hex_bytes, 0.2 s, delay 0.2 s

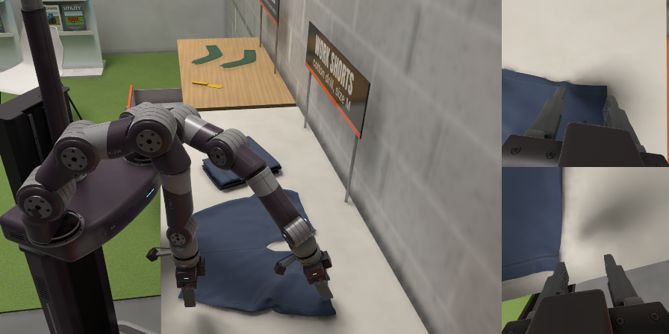R -139 960 859, 4 100 0, 5 0 -100, 52. L 231 982 912, 44 90 0, -1 0 -100, 55. Base. Camera 1857, 1 54 84, 100 -2 0

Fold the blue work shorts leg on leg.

7D97018CA8017D97EA72B7CD83C88C8178327EB71E800800800
